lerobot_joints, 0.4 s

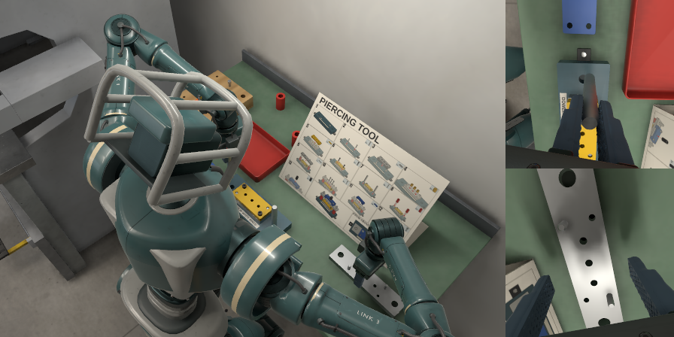R joints 98 81 -116 128 -100 76 -34, 323 -332 57, 0 -1 -100, -99 13 0, 76. L joints 121 43 -118 134 -78 71 -24, 315 146 157, 1 1 -100, 95 -31 1, 15. Torso joints 419. Base. Camera -225 -448 1160, 44 41 -80, 66 -75 -2
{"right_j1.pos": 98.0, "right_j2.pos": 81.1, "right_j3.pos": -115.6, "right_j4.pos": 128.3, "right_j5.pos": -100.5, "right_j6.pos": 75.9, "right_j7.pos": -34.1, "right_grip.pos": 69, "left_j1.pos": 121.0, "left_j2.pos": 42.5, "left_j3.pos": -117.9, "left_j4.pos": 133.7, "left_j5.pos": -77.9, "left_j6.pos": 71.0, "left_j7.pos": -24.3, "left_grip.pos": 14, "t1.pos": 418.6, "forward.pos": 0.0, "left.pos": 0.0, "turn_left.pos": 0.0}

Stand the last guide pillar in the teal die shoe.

{"right_j1.pos": 98.0, "right_j2.pos": 81.2, "right_j3.pos": -115.6, "right_j4.pos": 128.4, "right_j5.pos": -100.5, "right_j6.pos": 75.8, "right_j7.pos": -34.1, "right_grip.pos": 69, "left_j1.pos": 119.6, "left_j2.pos": 40.4, "left_j3.pos": -118.0, "left_j4.pos": 135.1, "left_j5.pos": -79.5, "left_j6.pos": 69.2, "left_j7.pos": -19.3, "left_grip.pos": 0, "t1.pos": 418.7, "forward.pos": 0.0, "left.pos": 0.2, "turn_left.pos": 0.0}
